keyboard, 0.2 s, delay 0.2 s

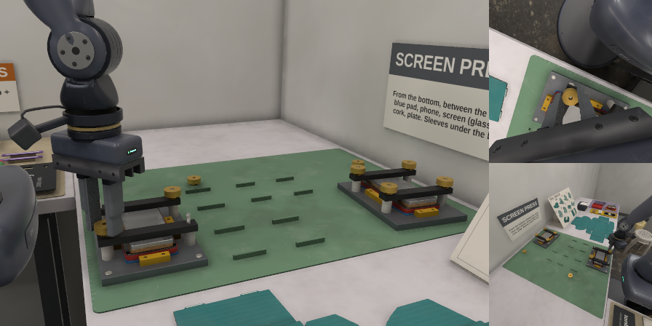R -184 255 522, 0 100 0, -90 0 44, 25. Base. Camera 320, 0 31 95, 100 -1 0

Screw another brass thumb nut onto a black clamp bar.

> e11 z10
